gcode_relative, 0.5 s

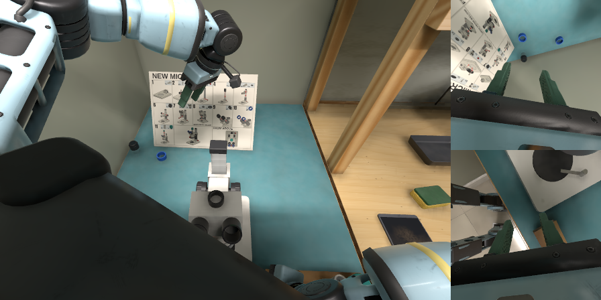R 225 24 103, 4 41 -91, 97 22 14, 46. L 517 406 301, -20 45 -87, -98 -3 21, 51. Base. Head 31 47. Camera 123 41 647, 58 36 -73, 52 -85 0

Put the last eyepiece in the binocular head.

T2 G91 G1 X-13.4 Y79.3 Z-88.6 A4.5 B-3.8 C9.9 S51.2
